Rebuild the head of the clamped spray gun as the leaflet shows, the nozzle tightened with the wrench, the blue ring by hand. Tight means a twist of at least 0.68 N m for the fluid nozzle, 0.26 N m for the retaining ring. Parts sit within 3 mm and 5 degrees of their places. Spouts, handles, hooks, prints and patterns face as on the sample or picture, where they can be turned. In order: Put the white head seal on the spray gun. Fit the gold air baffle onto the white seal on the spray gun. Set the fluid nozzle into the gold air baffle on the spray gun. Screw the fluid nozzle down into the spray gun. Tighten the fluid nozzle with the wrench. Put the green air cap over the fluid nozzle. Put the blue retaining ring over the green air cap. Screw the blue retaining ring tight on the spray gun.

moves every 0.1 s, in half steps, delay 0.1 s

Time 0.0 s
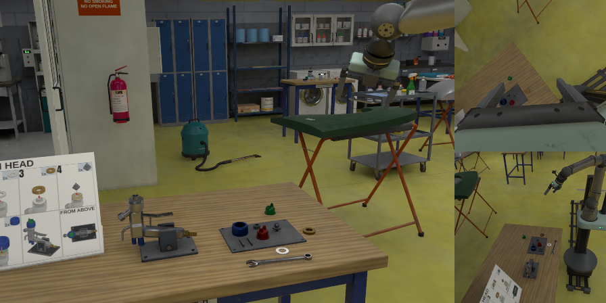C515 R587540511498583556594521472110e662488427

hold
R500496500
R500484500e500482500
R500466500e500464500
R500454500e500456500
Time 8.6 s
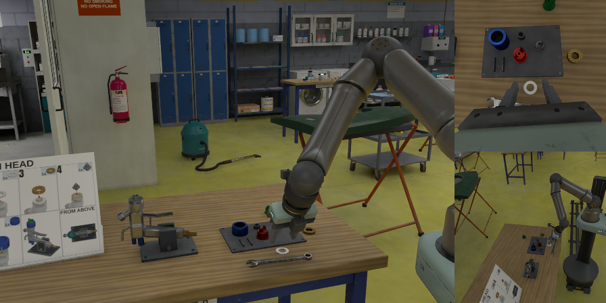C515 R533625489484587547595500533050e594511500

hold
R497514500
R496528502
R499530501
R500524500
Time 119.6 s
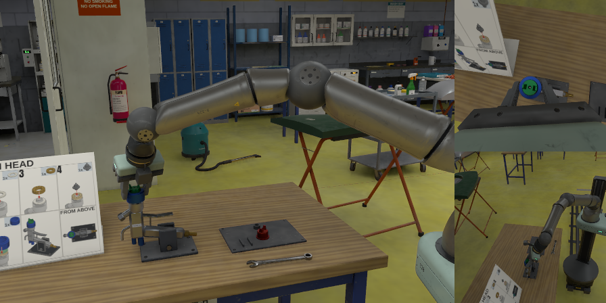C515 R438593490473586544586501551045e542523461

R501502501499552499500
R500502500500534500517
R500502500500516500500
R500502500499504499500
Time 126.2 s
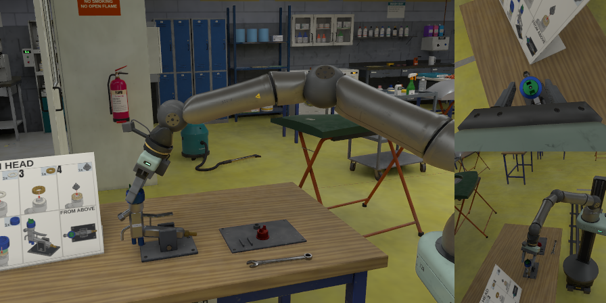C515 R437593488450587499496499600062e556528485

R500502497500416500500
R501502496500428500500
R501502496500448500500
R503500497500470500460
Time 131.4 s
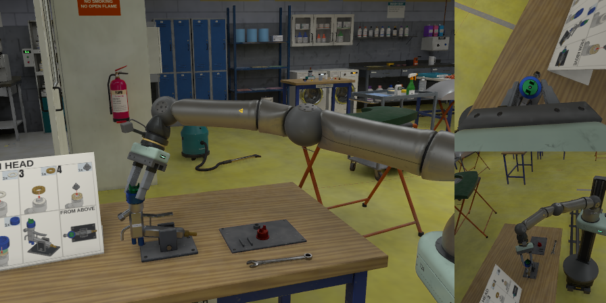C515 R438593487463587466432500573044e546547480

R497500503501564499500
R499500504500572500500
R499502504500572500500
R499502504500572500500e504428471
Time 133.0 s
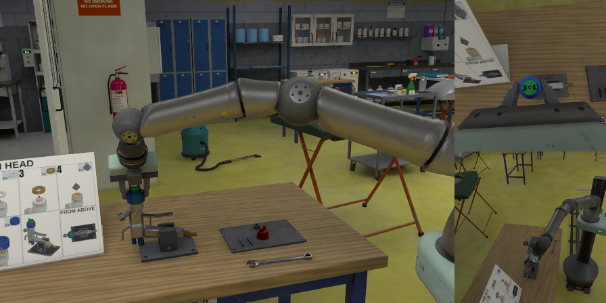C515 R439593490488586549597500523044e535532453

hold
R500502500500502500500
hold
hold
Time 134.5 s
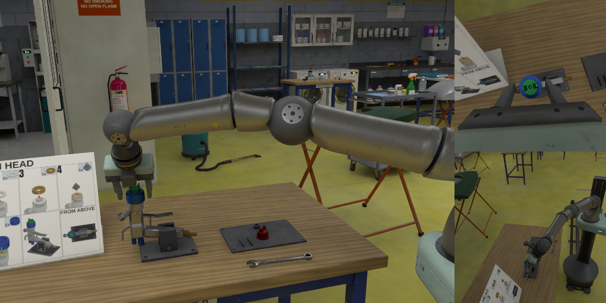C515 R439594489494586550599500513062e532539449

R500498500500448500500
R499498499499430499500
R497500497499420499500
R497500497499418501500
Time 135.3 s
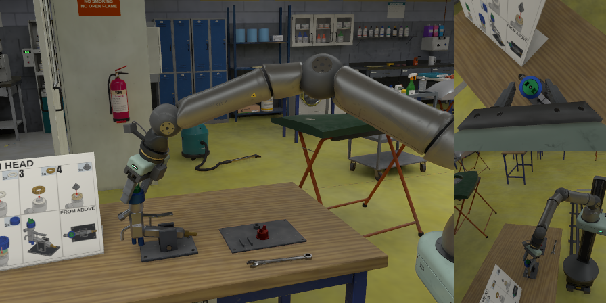C515 R438593489455587521542500591062e552520474

R500500497500418500500
R499500499499418501500
R499502499499416501500
R500500497500416500500
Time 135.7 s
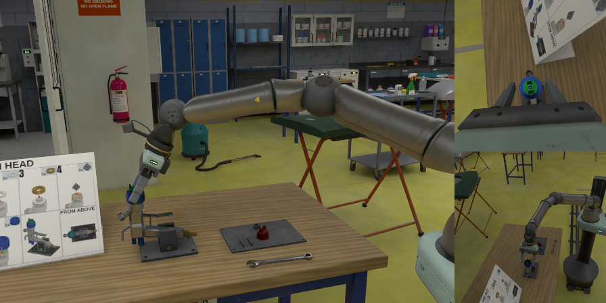C515 R438593488452587487473500596062e556532487

R501502496500428500500
R501502496500448500500
R501502499500470500460
R501500499500488500460
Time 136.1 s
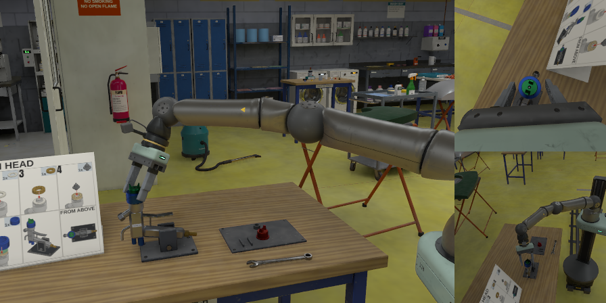C515 R438593487463587466432500573062e547546481

R500500500500496500460
R500500503500500500490
R499500501500512500490
R497500503500528500490
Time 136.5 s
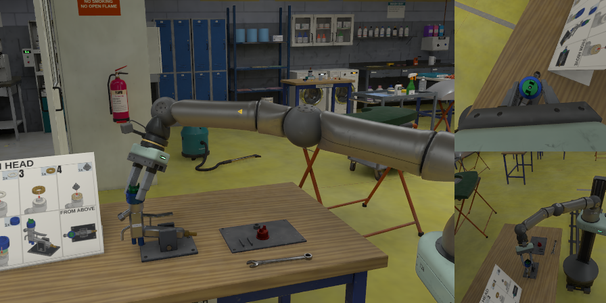C515 R438593487465586464430500571045e544548478

R497498503500546500500
R499500504501562499500
R499500504500572500500
R499500504500574500500
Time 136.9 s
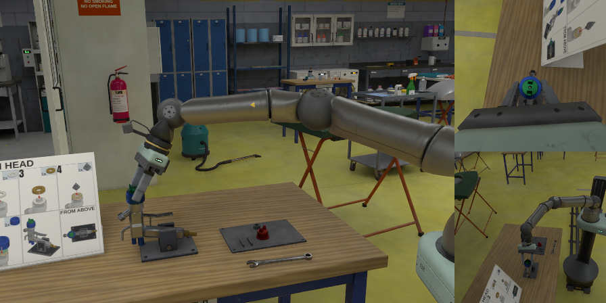C515 R438593487454587481463500593045e553540487

R499500504501572499500
R500500503500572500500
R500500503500572500500
R502500504501572499500
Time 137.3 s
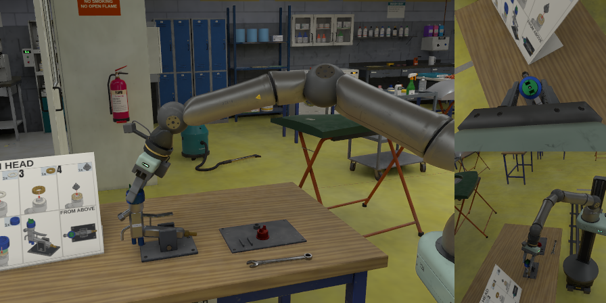C515 R437593488451586509518500598045e555525483

R503500503500572500500
R503500503500572500500
R503500503500572497500
R501500501499574499500
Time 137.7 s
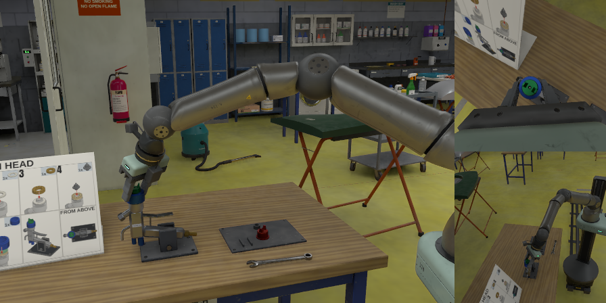C515 R438593489463587534567500574045e548519469

R501500501500574500500
R501500501500572500500
R503500500500562500500
R501500499500544500500
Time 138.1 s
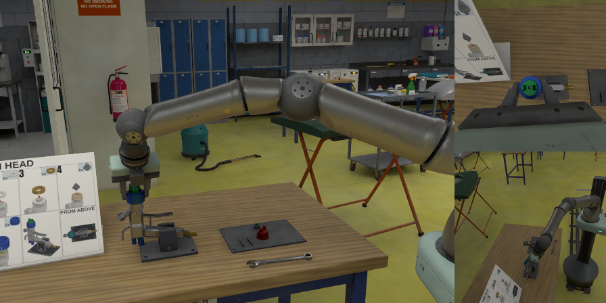C515 R439593490486587548596500528045e538528456

R501500499500526500517
hold
hold
hold
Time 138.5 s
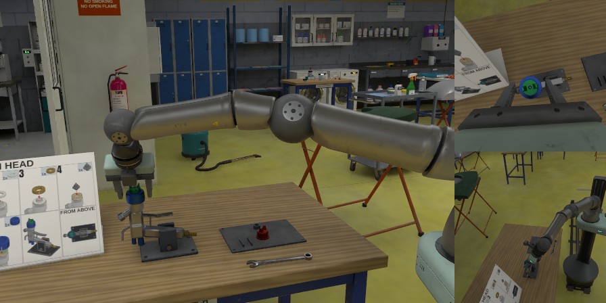C515 R439593490494587550599501511062e532538450

R499502499499488499500
R497502500500468500500
R499498501500448500500
R499498499500430500500
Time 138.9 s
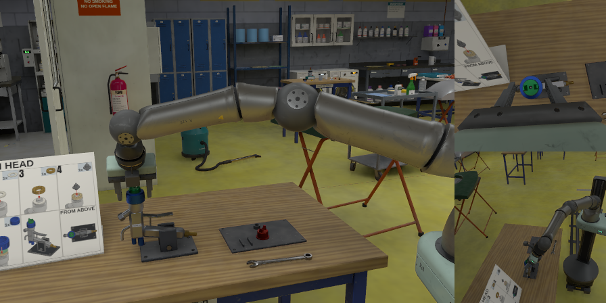C515 R438594490486587548596500528062e535533453

R497500497500420500500
R497500497500418500500
R497500497499418499500
R498500496497418500500
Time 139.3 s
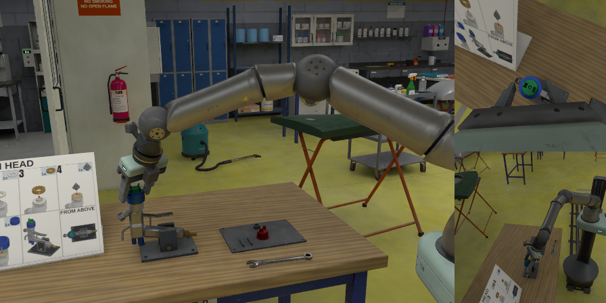C515 R438593489461587532563499578062e547520466

R497500497499418501500
R497500497499416501500
R497500497499416499500
R501500499500418500500
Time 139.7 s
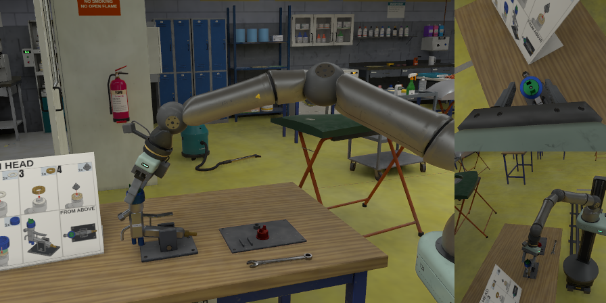C515 R437593488450587506512500599062e555525482

R501502496499418501500
R501502499500418500500
R500502497500428500500
R501502496500448500500
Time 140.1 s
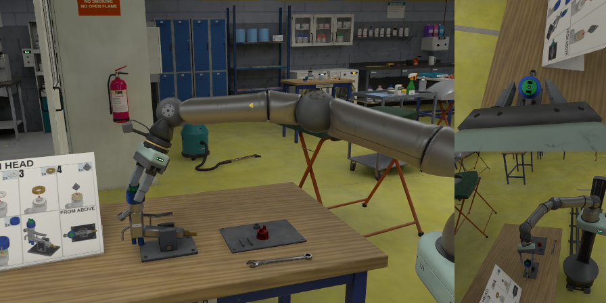C515 R438593488458587473445500584062e552541487

R503502497500470500460
R501500499500488500460
R500500500500496500460
R499500501500500500490
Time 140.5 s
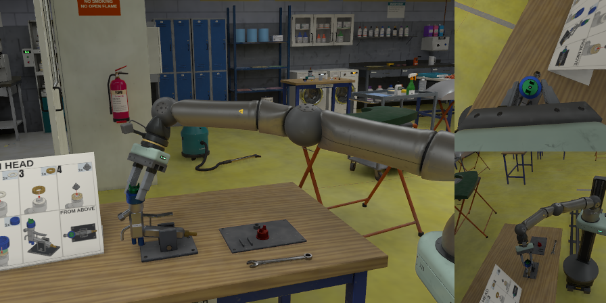C515 R438593487464587465430500571045e545548479

R499500501500510500490
R497500503500528500490
R497500503500548500500
R497500503501564499500
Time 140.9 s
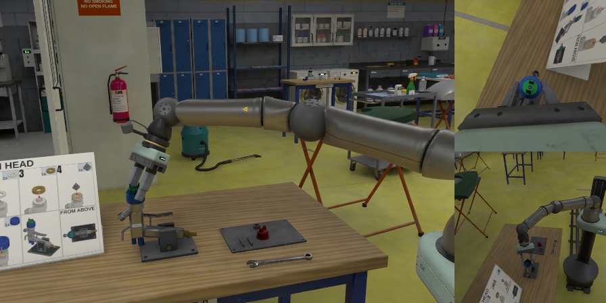C515 R438593487460587470441500581045e548546483

R499500504500570500500
R499500504500572500500e521426492
R499500504500572500500
R500500503500572500500
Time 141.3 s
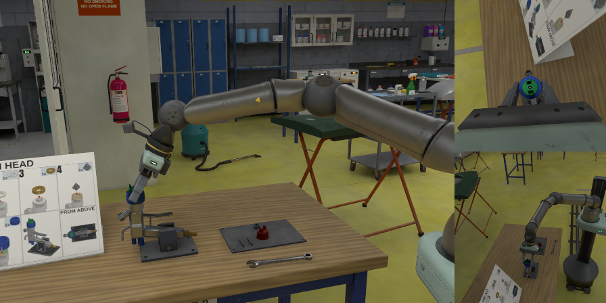C515 R438593488451586492483500599045e556532487

R500500503500572500500
R500502503500572500500
R500502503500572500500
R500502503499574499500
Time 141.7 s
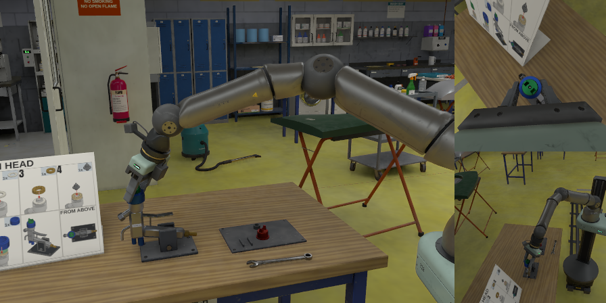C515 R438593489455586522544500590045e552520475

R501502501499574499500
R501502501500572500500
R501502501500572500500
R501502501499572499500
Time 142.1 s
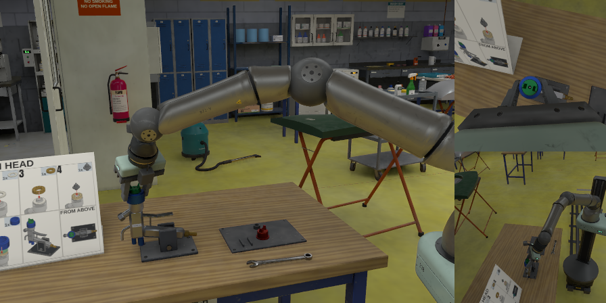C515 R438593489471586541581500558045e543521461

R501502501500562500500
R500500500500544500500
R500500500500526500500
hold
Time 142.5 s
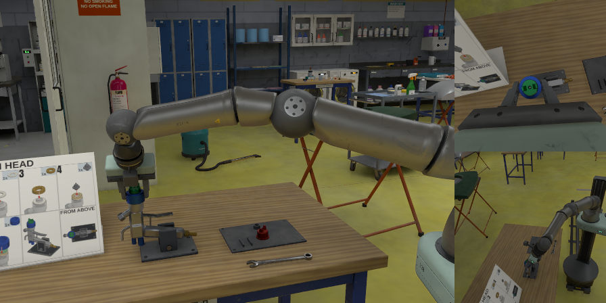C515 R439593490493587550599500514045e533536450

hold
hold
R499500499500500500517
hold
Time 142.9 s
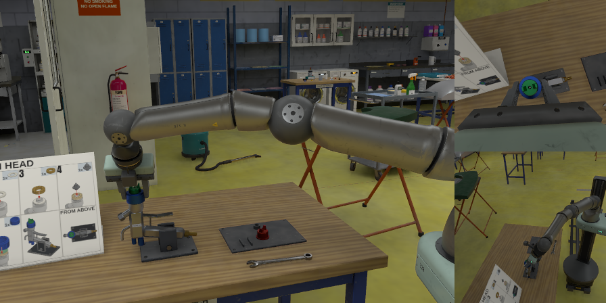C515 R439593490494587550599500511046e532539449

hold
hold
R500502500499488499500
R499502501500468500500
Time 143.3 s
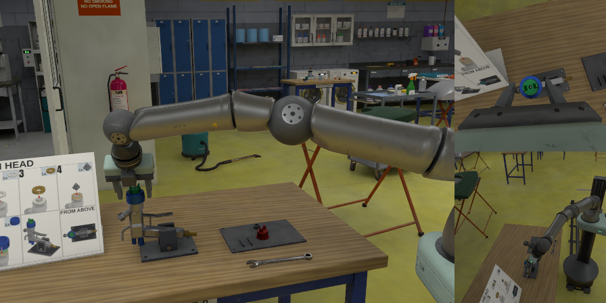C515 R439594489494587550599500513062e532539449

R499500501500448500500
R499498499500430500500
R497500497500420500500
R498500496499418499500
